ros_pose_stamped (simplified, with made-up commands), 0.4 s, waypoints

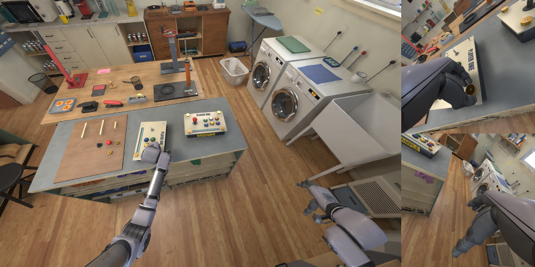R 398 -420 194, 0 0 -100, 100 0 0, 96, tips 15 -12 123, 26 105 124, 5 106 125, -16 106 122, -40 102 103. L 524 339 76, 0 -2 -100, -82 -57 1, 31, tips 15 -24 125, 23 -70 125, 5 -70 125, -11 -40 66, -27 -38 59. Base. Head 11 57. Camera 228 14 855, 53 11 -84, 20 -98 0
right_pose: {position: {x: 0.3985, y: -0.4204, z: 0.1936}, orientation: {x: 0.707, y: 0.707, z: 0.000, w: 0.000}}
right_gripper: {position: 0.0960}
right_thumb: {thumb_x: 0.0150, thumb_y: -0.0121, thumb_z: 0.1231}
right_index: {index_x: 0.0259, index_y: 0.1054, index_z: 0.1244}
right_middle: {middle_x: 0.0050, middle_y: 0.1063, middle_z: 0.1253}
right_ring: {ring_x: -0.0161, ring_y: 0.1062, ring_z: 0.1217}
right_little: {little_x: -0.0397, little_y: 0.1020, little_z: 0.1032}
left_pose: {position: {x: 0.5236, y: 0.3386, z: 0.0762}, orientation: {x: 0.885, y: -0.466, z: 0.003, w: 0.008}}
left_gripper: {position: 0.0311}
left_thumb: {thumb_x: 0.0148, thumb_y: -0.0238, thumb_z: 0.1246}
left_index: {index_x: 0.0225, index_y: -0.0701, index_z: 0.1254}
left_middle: {middle_x: 0.0050, middle_y: -0.0699, middle_z: 0.1251}
left_ring: {ring_x: -0.0113, ring_y: -0.0403, ring_z: 0.0657}
left_little: {little_x: -0.0270, little_y: -0.0376, little_z: 0.0592}
base: {forward: 0.0000, left: 0.0000, turn_left: 0.000}
head: {pan: 0.200, tilt: 0.999}

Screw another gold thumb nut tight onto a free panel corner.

right_pose: {position: {x: 0.3984, y: -0.4205, z: 0.1937}, orientation: {x: 0.707, y: 0.707, z: 0.000, w: 0.000}}
left_pose: {position: {x: 0.5249, y: 0.3383, z: 0.0751}, orientation: {x: 0.999, y: -0.054, z: 0.003, w: 0.001}}
left_gripper: {position: 0.0312}
left_thumb: {thumb_x: 0.0149, thumb_y: -0.0234, thumb_z: 0.1249}
left_index: {index_x: 0.0231, index_y: -0.0707, index_z: 0.1246}
left_middle: {middle_x: 0.0050, middle_y: -0.0706, middle_z: 0.1247}
left_ring: {ring_x: -0.0116, ring_y: -0.0407, ring_z: 0.0655}
left_little: {little_x: -0.0274, little_y: -0.0379, little_z: 0.0598}
head: {pan: 0.197, tilt: 1.000}
